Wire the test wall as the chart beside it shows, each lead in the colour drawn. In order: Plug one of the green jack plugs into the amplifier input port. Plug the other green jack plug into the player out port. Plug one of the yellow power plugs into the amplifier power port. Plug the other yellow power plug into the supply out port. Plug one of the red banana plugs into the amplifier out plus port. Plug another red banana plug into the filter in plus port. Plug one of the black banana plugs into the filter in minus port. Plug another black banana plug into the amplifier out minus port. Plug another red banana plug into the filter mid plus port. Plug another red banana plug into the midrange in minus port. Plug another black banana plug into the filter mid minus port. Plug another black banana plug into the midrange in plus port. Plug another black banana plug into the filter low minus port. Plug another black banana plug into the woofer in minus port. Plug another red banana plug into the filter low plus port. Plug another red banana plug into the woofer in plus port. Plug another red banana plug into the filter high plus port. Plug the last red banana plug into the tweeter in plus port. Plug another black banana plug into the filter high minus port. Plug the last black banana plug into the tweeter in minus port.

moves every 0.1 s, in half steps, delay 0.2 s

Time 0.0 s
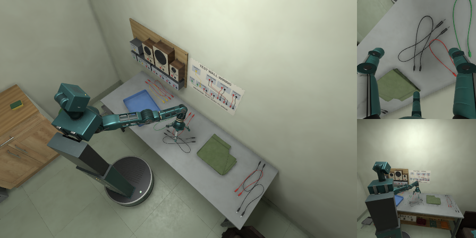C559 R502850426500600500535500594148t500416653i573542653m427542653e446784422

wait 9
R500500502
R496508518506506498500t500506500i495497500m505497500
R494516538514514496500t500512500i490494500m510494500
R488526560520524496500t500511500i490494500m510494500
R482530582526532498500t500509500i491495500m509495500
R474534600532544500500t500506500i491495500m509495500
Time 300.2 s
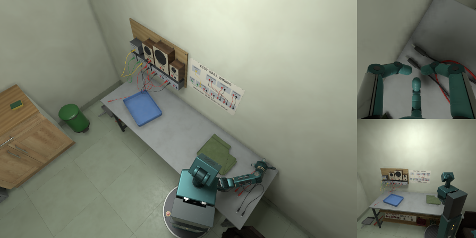C559 R674900371532585542448553433022t500481637i516509637m483510636e581867324

R508518510500502498500
R506512506
R502508504
hold
hold
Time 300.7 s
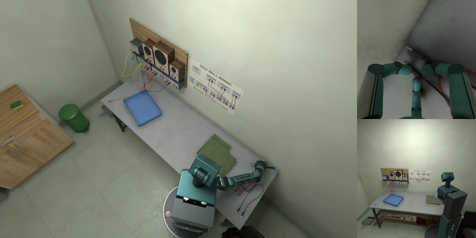C559 R676905374534585541447553434022t500481637i516509637m483510636e583866326

hold
Rt500502500i498499500m502499500
Rt500505500i496498500m504498500
R500504502m504498500
Rt500505500i496497500m504498500
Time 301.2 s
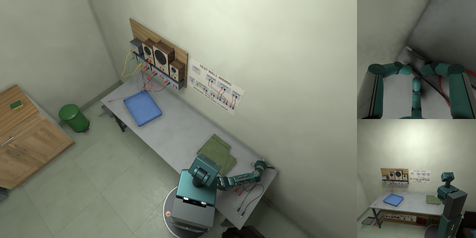C559 R676905374534585541447553434020t500482637i516509637m484509636e582866326

R500502502t500504500i495497500m504497500
Rt500504500m504497500
Rt500505500i495497500m504497500
Rt500502500i499500500m501500500
Rt500506496i490494493m509495493
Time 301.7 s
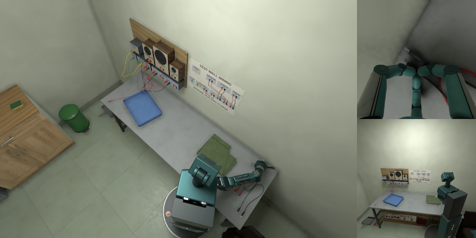C559 R676905374534585541447553434007t500489637i511506637m490506637e583866326

Rt500513490i481489483m519489483
Rt500517485i475485473m525486474
R500502500t500514489i476486475m524486476
R500504500
R500506500
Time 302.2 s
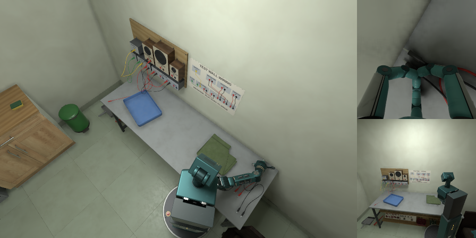C559 R676905374534585541447553434001t500495633i509505637m491505637e583866326

R500506502m524486475
hold
R500506502
hold
hold
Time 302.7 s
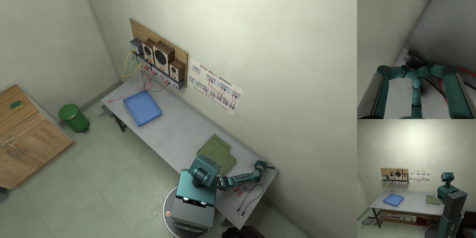C559 R676905374534585541447553434000t500495633i509505637m491505637e583866326

R500488500
R500466500
R500442500
R494428494500502498500
R468434480500506494500
R440450464498512490500
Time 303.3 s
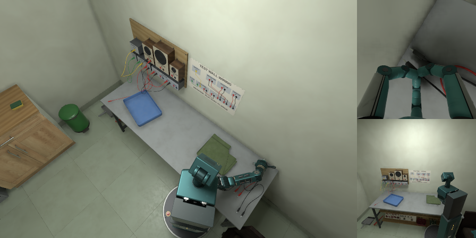C559 R676899374533585541447553434001t500495633i509505637m491505637e583866326

R420460456498516488500
R416460454496516486500
R418454458496514488500
R424444460496514490500
R434432464494514494500
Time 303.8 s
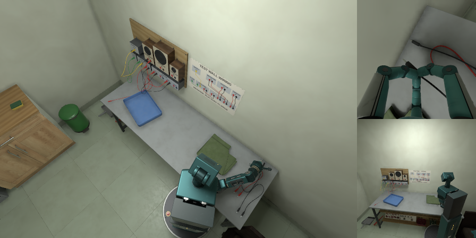C559 R661885365546582536446557439001t500495633i509505637m491505637e567876323

R446422466492514496500
R460412472490514500500
R474404476488514502500
R488398484486516502500
R498396490488516502500
